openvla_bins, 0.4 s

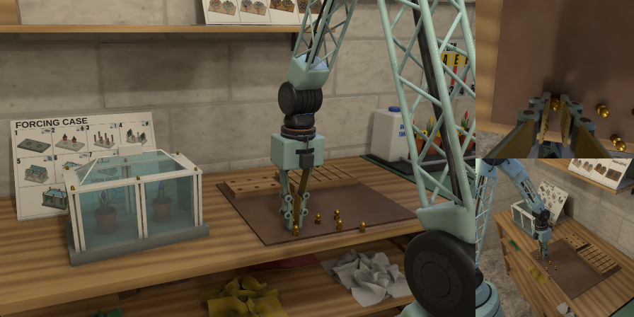R 154 168 1124, 0 95 32, 93 -11 34, 15. Camera 550, 1 -95 -32

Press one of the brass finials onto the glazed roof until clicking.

127 120 126 128 128 128 0
